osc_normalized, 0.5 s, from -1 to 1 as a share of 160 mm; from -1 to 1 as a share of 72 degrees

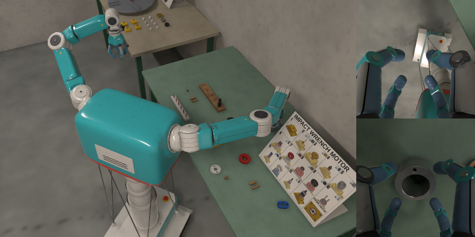R 539 -549 46, 0 0 -100, 56 83 0, 67, tips 0 -40 123, 40 0 123, 0 40 123, -40 0 123. L 402 299 331, 0 -1 -100, 82 -57 1, 43, tips 0 28 123, 28 0 123, 0 -28 123, -29 0 123. Base. Camera -716 -614 1329, 61 31 -73, 44 -90 -2

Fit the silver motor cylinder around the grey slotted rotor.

[0.001, 0.000, -0.091, 0.000, 0.000, 0.000, -0.07, 0.000, 0.000, 0.000, 0.000, 0.000, 0.000, 0.000, 0.000, 0.000, 0.000, 0.000, 0.000, 0.000, 0.000, 0.000, 0.000, 0.000, 0.000, 0.31, 0.000, 0.000, 0.000, 0.000, 0.000, 0.000, 0.000, 0.000, 0.000, 0.000, 0.000, 0.000, 0.000, 0.000, 0.000]
